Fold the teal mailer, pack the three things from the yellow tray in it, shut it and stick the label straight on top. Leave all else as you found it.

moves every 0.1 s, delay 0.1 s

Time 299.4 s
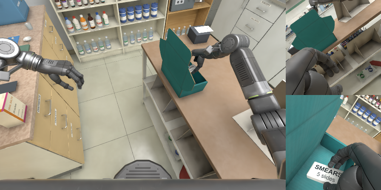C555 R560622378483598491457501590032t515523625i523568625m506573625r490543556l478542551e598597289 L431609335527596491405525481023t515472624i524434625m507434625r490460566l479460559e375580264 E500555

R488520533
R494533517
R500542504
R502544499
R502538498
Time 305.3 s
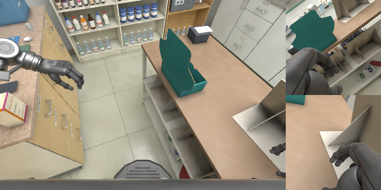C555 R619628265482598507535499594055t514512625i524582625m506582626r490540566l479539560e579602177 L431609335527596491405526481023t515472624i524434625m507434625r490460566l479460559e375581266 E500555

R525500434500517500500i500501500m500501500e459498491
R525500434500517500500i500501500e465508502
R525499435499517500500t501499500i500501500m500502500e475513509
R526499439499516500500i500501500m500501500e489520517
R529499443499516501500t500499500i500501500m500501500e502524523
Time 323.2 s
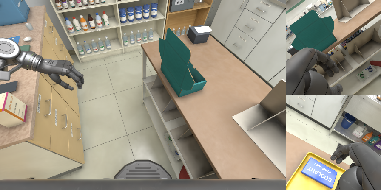C555 R711625215493598518594500535070t515505624i523589626m506589625r490540566l479539559e616590197 L431608335527596491405525481023t515472624i524434625m507434625r490460566l479460559e375581266 E500555

hold
R506514504500501500500t500502500i500498500m500498500
R513530507500502500500t500504500i500499500
R516537509500503500500t501509500i500497500m500496500r500500498l500501498
R514534508t500501500i500501500m500499500r499500500l500500501
R508527504t500504500i500498500m500497500r500500499l501500500
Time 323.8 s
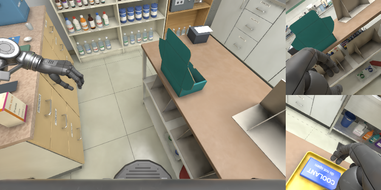C555 R715635217493598518594501533064t515509624i523588626m506587625r490540566l479539559e619590202 L431609335527596491405525481023t515472624i524434625m507434625r490460566l479460559e375581266 E500555

R502521501t500497500m500499500r500500501l500500501
R499519500m500499500
R499517501t500497500m500501500
R499511502
hold
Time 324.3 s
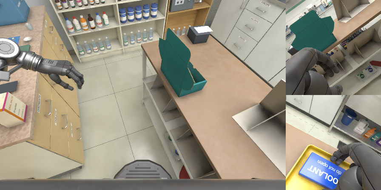C555 R718647218494598518595500532062t515508624i523586626m506585625r490540566l479539560e623590208 L431608335527596491405525481023t515472624i524434625m507434625r490460566l479460559e375581266 E500555

hold
Rt500503500i500498500m500498500
Rt500505500i500496500m500495500
hold
Rt500505500i500496500m500495501
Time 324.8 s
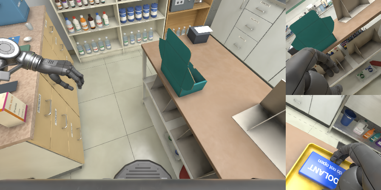C555 R718648218495598518595499532059t515510624i523584626m506584625r490540566l478539560e623590209 L431609335527596491405525481023t515472624i524434625m507434625r490460566l479460559e375581266 E500555

Rt500499500i500495500m500500501
Rt499500500i501500500
Rt500505500i500499500m500498500r500500499
Rt501511499i500498499m500496499r500500497l500500497
Rt501513499i499495500m499495499l501500497
Rr500500497
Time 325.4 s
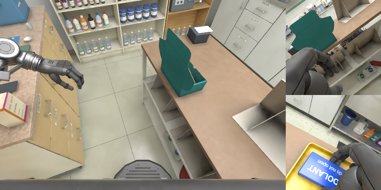C555 R718648218495598518595499532054t515512624i524582625m507581625r490540564l478539558e623590209 L431609335527596491405525481023t515472624i524434625m507434625r490460566l479460559e375581266 E500555

Rt501512499i499494500m499493499r500500497l501501498
Rl501501498
Rr500500497l500500498
Rt501513499m500494499r500500497l500500498
R500493500
R501480501r500501497l500501498
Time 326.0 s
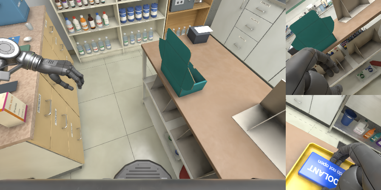C555 R718648218494598518595499532054t515512624i523581626m506580625r490540560l479540554e623590209 L431609335527596491405525481023t515472624i524434625m507434625r490460566l479460559e375581266 E500555

R502463502
R501449501
R499454501r500501499l500501499
R498475501
hold
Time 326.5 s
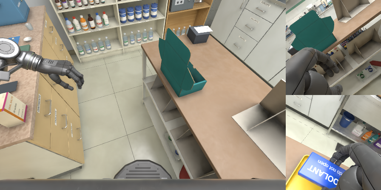C555 R718631218494598518595500532054t515512624i523581626m506580625r490541557l478541552e622587204 L431608335527596491405525481023t515472624i524434625m507434625r490460566l479460559e375581266 E500555

Rr499502499l500500499
hold
hold
hold
R498497501
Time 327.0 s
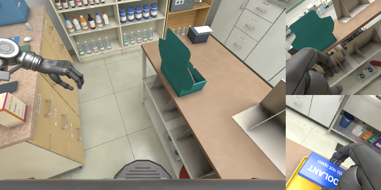C555 R718630218494598518595500532054t515512624i523581626m506580625r490543556l478542551e622587203 L431608335527596491405525481023t515472624i524434625m507434625r490460566l479460559e375581266 E500555

R498497500
hold
hold
hold
R476498497500497500500
R452497494500494500500
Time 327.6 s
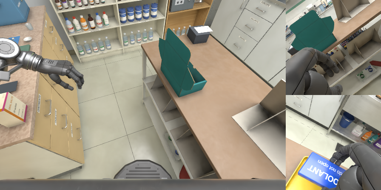C555 R718629218494598518595500532054t515512624i523581626m506580625r490543556l478542551e622587203 L431608335527596491405525481023t515472624i524434625m507434625r490460566l479460559e375581266 E500555

R436498490500493500500e449538470
R433496490500492500500
R432497490500491500500
R431497490500491501500
R431497490501491501500
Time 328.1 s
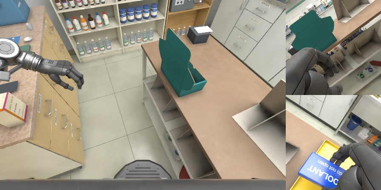C555 R689629213493598517590499544054t515512625i523581626m506580625r490543556l478542551e598603189 L431609335527596491405525481023t515472624i524434625m507434625r490460566l479460559e375581266 E500555

R433497491501491501500
R434497494500490501500
R438497499500490501500
R443498508500489501500e457508498
R450499519501488501500
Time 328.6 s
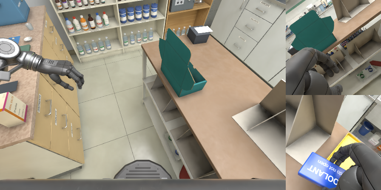C555 R655628209490598515582500557054t515512625i523581626m506580625r490543556l478542551e571609181 L431609335527596491405525481023t515472624i524434625m507434625r490460566l479460559e375581266 E500555

R457500533501486501500e476511509
R463500544500485501500e487517519
R470500554500484501500e497517521
R475500561500483501500e503510513
R477500564500483501500t500513499
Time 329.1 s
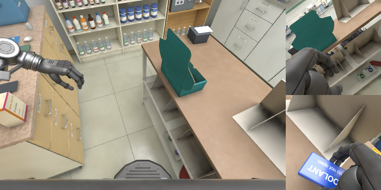C555 R633628226486598512566500575054t515512625i523581626m506580625r490543556l478542551e560616188 L431609335527596491405526481023t515472624i524434625m507434625r490460566l479460559e376581266 E500555

R478500564500484500500
R477500566501483500500
R477500565501483500500
R477500564501484500500e528506517
R476499565500484500500e536499511
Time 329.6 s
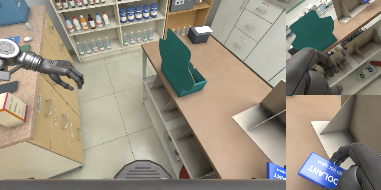C555 R621628259483598507540500592054t515512625i523581626m506581625r490543556l478542551e567620195 L431609335527596491405526481023t515472624i524434625m507434625r490460566l479460559e375581266 E500555

R474498564500484501500e539499517
R473497562500484501500e535504530
R471497562501485500500e531508540
R469495562501485500500e529507546
R468494561501485500500e527504551
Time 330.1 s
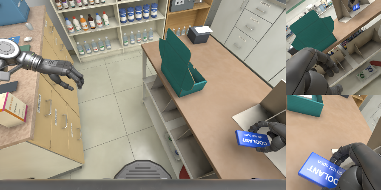C555 R606628291481598502512501599053t515512625i523581626m506581625r490543556l478542551e586622208 L431609335527596491405525481023t515472624i524434625m507434625r490460566l479460559e375581265 E500555

R468493560501485500500e524501555
R467494560501485501500e520499558
R467494560500485501500e515496561
R467494560500486500500e508494562
R467493560501485500500e502491563
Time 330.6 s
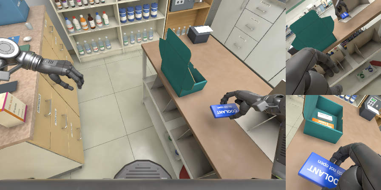C555 R589625321481598496485501599053t515512625i523581626m506581625r490543556l478542551e597622237 L431609335527596491405525481023t515472624i524434625m507434625r490460566l479460559e375580265 E500555

R467494560501485501500e496490562
R467494560501486501500e490487561
R469495560501488501500e485485559
R471497558501491501500
R474500556501495501500
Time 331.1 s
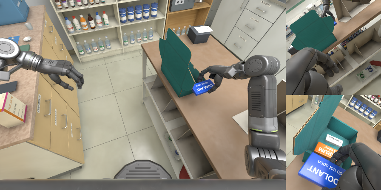C555 R572623351483598491460501592053t515512625i523581626m506581625r490543556l478542551e595615269 L431609335527596491405525481023t515472624i524434625m507434625r490460566l479460559e375580265 E500555

R477503554502498500500
R483512544502499500500
R489523529
R495533514
R498539504
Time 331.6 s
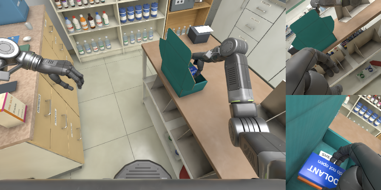C555 R562628375484598491455501589053t515512625i523581626m506581625r490543556l478542551e586607287 L431609334527596491405525481023t515472624i524434625m507434625r490460566l479460559e375580264 E500555

R500536499
R500527499
R500515500
hold
R501500499
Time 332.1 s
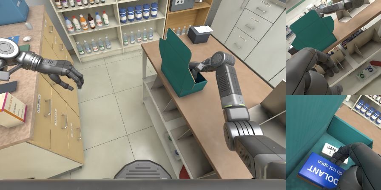C555 R561644377483598492455500590054t515512625i523581626m506581625r490543556l478542551e583611285 L431609334527596491405525481023t515472624i524434625m507434625r490460566l479460559e375580264 E500555

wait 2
Rt501508499i500496500m500496499
Rt500502500i500499500m500499500
Rt500499500i500501500m500501500
Rt500499500i500502500m500502500
Rt500498500i500502500m500502500
Rt500498500i500503500m500502500
Rt500497500i500503500m500503500
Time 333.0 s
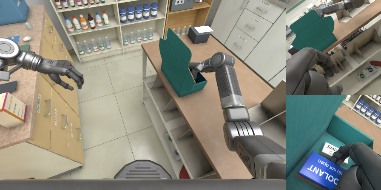C555 R561644377483598492456500590059t515510625i523584626m506583625r490543556l478542551e583611284 L431609335527596491405525481023t515472624i524434625m507434625r490460566l479460559e375580265 E500555

Ri500502500m500503500r500498504l501499504
Rr500499504l500499503
Rr500498507l501498505
Rr500499504l500500503
Rr500500503l500500503
Rr500500502l500500502
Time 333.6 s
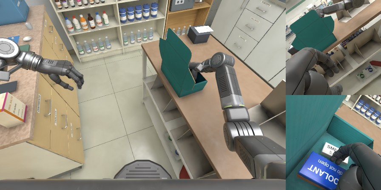C555 R561644377483598492456500590063t515507625i523586626m507586625r490541562l478540556e583611284 L431609335527596491405525481023t515472624i524434625m507434625r490460566l479460559e375580264 E500555

Rr500500502
Rr500500502l501500501
R501499499r500500502l501500501
R502500498
R502500497r500499501
Rl500499501
hold
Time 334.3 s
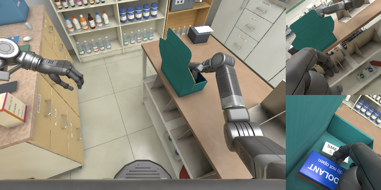C555 R561644376483598492456500590063t515507625i523586626m507586625r490541566l479540559e583611284 L431609335527596491405525481023t515472624i524434625m507434625r490460566l479460559e375580264 E500555

R501499499
hold
R501491499
R501473499
R501459498t500502500m500499500
R502457495501500500500t500507500i500498500m500496500r500500498l501500499
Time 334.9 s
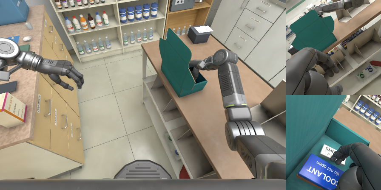C555 R562637376483598492456500590064t515507625i523586626m507586625r490540566l478539559e584610284 L431609335527596491405525481023t515472624i524434625m507434625r490460566l479460559e375580264 E500555

R503465489502501500500t500503500i500497500m500497500r500500499l501500500
R505477483504501501500t500509500i500495500m500495500l501500499
R507488477505501501500t500501500i500499500m500498500r500500501l500500501e506513479
R509496472506501500500t500502500i500499500m500498500
R509499470507502500500t501510499i500494500m500493499r500501499l500501499
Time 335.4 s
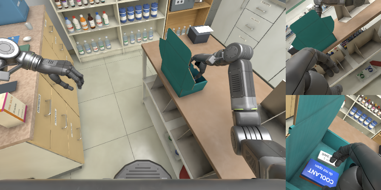C555 R564624369483598499457494590052t515515625i523582626m506581625r490540566l479539559e588611281 L431609334528596491405526481023t515472624i524434625m507434625r490460566l479460559e375581264 E500555

R509500469507502501500t500502500i500496500m500497500r500501500l501500500
R509500469507501501500t500502500i500495500m500496500
R509500469507501500500t500504500i500497500m500497500r500499500
R508502472508502500500t501514498i500493499m500493499r500500497l500500498
R507506475508502501500t500502500i500496500m500497500r500499500l500500501
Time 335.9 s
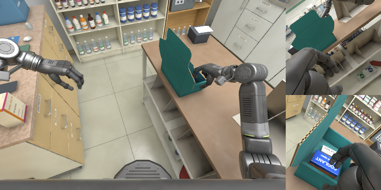C555 R568625354483598512460481590039t515521624i523576626m506575625r490540566l479539559e592620262 L431609335528596491405526481023t515472624i524434625m507434625r490460566l479460559e375581265 E500555

R505514479510502501500t500505499i500495499m500496499r500501500l500501500
R503523485513503501500t499497501i500499500m500500501r500500502l500500501
R502532490515504502500t499501500i500495500m500496500e477515455
R501537494516504502500m500496501e473512458
R499535501514503501500t500502500i500496500m500496500e477508470
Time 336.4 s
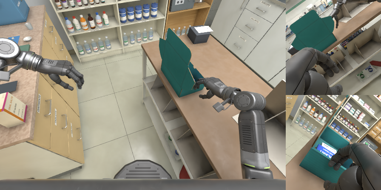C555 R570635347481592535466461585028t515526624i523569625m506569625r490540566l479539559e587626240 L431609335528596491405526481023t515472624i524434625m507434625r490460566l479460559e375580265 E500555

R496526509510502500500t501507499i500498499m500497499r500500499
R495515513505501500500t500500501i500499500m500499500r500500499
R497506509502501501500t500503500i500498500m500497500
Rt501511497i499493499m500494499r500501498l500501498
R501500500500500500500t500499500i501500500m500502501r500500501l500500501
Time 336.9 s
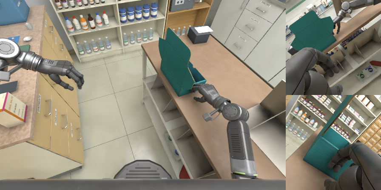C555 R568645351482587547469450581020t515530624i523565625m506564625r490540565l479539559e580629234 L431609335527596491405526481023t515472624i524434625m507434625r490460566l479460559e375581265 E500555

Ri501502501r500500501l500500501
R501500501
R498499507m500502500
R495499515
R492499520m500502500
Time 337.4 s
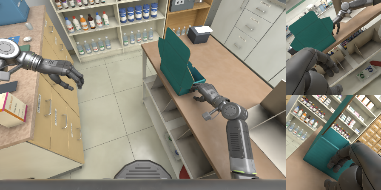C555 R568645352482587547468450581022t515528624i524566626m506564625r490540566l478539560e580629235 L431609335527596491405525481023t515472624i524434625m507434625r490460566l479460559e375581265 E500555

R492500522
R493500521m500503501
R492499520m500503501
R492499520m500503501
R493499520m500503501
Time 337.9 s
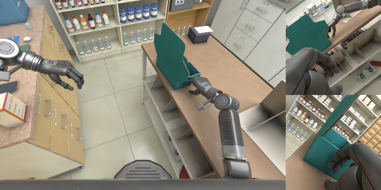C555 R563645363482587546468450581023t515528624i524566626m506565625r490540566l478539560e578629245 L431609335527596491405525481023t515472624i524434625m507434625r490460566l479460559e375581265 E500555

R493500520m500503501
R493500519
R495499513
hold
hold
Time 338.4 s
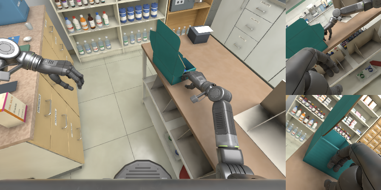C555 R560645371482587546468450581023t515528624i524566626m506566626r490540566l478539560e575628254 L431609335527596491405525481023t515472624i524434625m507434625r490460566l479460559e375581265 E500555

hold
R507492482499499500500
R513483465497497499500
R515472453491490497500m500499500
R513463450485483495500m500498499
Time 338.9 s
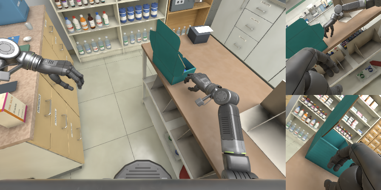C555 R563641362481588543465453581024t515528624i524566626m506568626r490540566l478539560e578628249 L431609335528596491405526481023t515472624i524434625m507434625r490460566l479460559e376581265 E500555

R512459450482479494500
R510458450480478494500
R509458450479477494500
R509461453481479494500
R507475469487486496500
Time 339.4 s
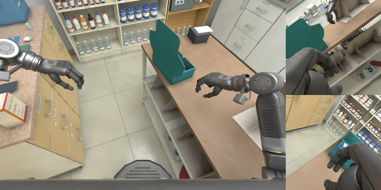C555 R568621335483598506433484572023t515528624i524566626m506566625r490540566l478539560e603617250 L431609335527596491405525481023t515472624i524434625m507434625r490460566l479460559e375581265 E500555

R503489487494494498500
hold
hold
hold
hold
hold
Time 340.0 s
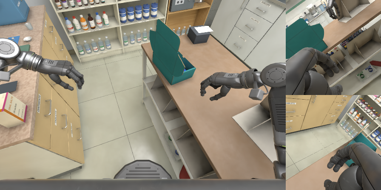C555 R569616330486599497427492567023t515528624i524566626m506566625r490540566l478539560e609611253 L431609335527596491405525481023t515472624i524434625m507434625r490460566l479460559e375581265 E500555

R500500500
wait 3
B504502496
B515506486
B529512472
B541517460
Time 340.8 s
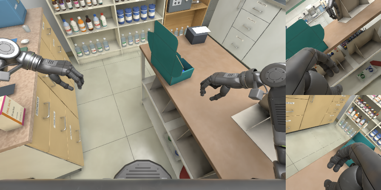C555 R569616331485599498427491567023t515528624i524566626m506566625r490540566l478539560e609611256 L431608336527596492405525482023t515472624i524434625m507434625r490460566l479460559e375581265 E500555

B548520454
B549520453
B541518460
B529512471
B514506485
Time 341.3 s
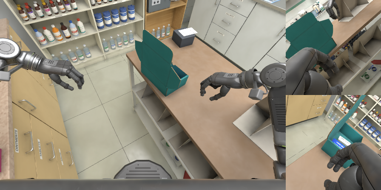C556 R570617329486599496427492567023t515528624i524566626m506566625r490540566l478539560e611611250 L431610334528596490405526481023t515472624i524434625m507434625r490460566l479460559e377580259 E500555

B508505491
B515511482
B529521466
B539528455
B544531451
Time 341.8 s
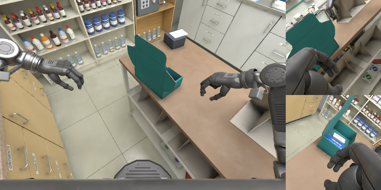C555 R568616331485599498427491567023t515528624i524566626m506566625r490540566l478539560e608611257 L430608336527596492405525482023t515472624i524434625m507434625r490460566l479460559e374581264 E500555

B541528455
B532522464
B519513478
B507505489
B505507486
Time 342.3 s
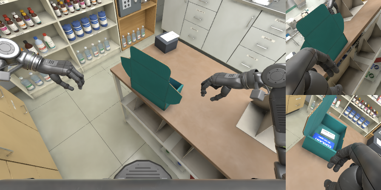C556 R570617328486599496427492567023t515528624i524566626m506566625r490540566l478539560e611611250 L432609333528596490405526481023t515472624i524434625m507434625r490460566l479460559e377580262 E500555

B511516470
B521526453
B528534440
B531538433
B532539431
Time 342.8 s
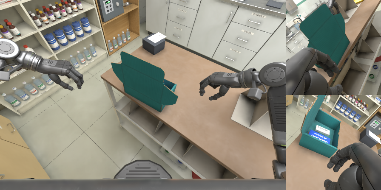C555 R568617331486599497427492567023t515528624i524566626m506566625r490540566l478539560e610611256 L430609335528596491405526481023t515472624i524434625m507434625r490460566l479460559e376581261 E500555

B530536435
B526531443
B519523457
B512515472
B505507487
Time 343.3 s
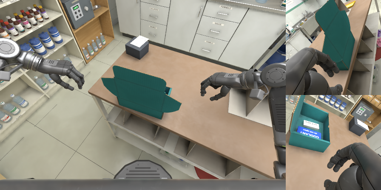C555 R570617329486599497427492567023t515528624i524566626m506566625r490540566l478539560e611611253 L432609334528596491405526481023t515472624i524434625m507434625r490460566l479460559e377581262 E500555

B503507488
B505517475
B509530457
B513540445
B516546436
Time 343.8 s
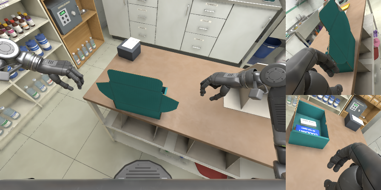C555 R568617330485599497427491567023t515528624i524566626m506566625r490540566l478539560e608611256 L430608335527596491405525482023t515472624i524434625m507434625r490460566l479460559e374581263 E500555

B517548432
B516545435
B514540442
B511531454
B507520470
